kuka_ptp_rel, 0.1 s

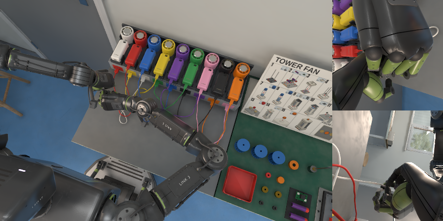R joints 71 37 -87 110 -59 21 63, 422 80 109, 56 69 -46, -72 67 14, 0, tips 17 40 107, 19 53 108, 7 45 64, -11 43 57, -22 41 52. L joints 117 29 -123 113 82 -58 31, 446 119 84, -3 46 -89, -65 67 36, 4, tips 18 -33 107, 18 -61 108, 6 -44 74, -10 -40 66, -22 -39 59. Torso joints 343. Base. Camera 174 -274 951, 30 10 -95, 34 -94 1

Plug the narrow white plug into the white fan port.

L: GRIP(0.9)
L: SET_thumb({thumb_x 0.0, thumb_y 1.9, thumb_z -0.4})
